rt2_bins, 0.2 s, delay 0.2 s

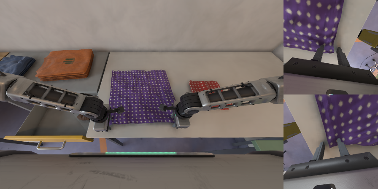R 270 -171 813, 1 0 -100, 100 2 1, 40. L 257 170 813, 2 0 -100, -100 -2 -2, 40. Base. Head 0 57. Camera 109 0 1326, 54 0 -84, 0 -100 0

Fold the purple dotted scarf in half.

0 128 128 128 128 127 128 174 128 128 128 128 129 128 174 128 128 128 128 128
